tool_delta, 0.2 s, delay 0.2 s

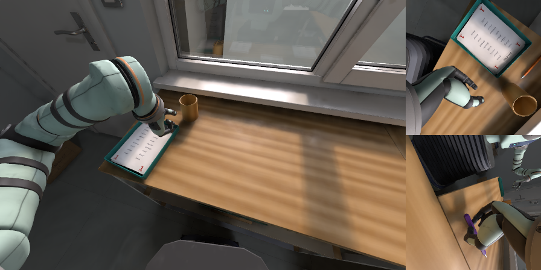R 589 438 -12, 5 92 39, -99 0 11, 1, tips 15 28 90, 16 47 91, 5 37 59. L -102 298 283, 36 54 76, 23 -84 48, 11, tips 12 -23 105, 13 -55 105, 6 -36 63. Base. Head 6 36. Camera 451, -3 80 60, 100 3 0

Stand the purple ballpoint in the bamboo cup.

R485500467500500500499t500503499i500498499m500500497 L500500500500500500501t500500500i500500500m500500500
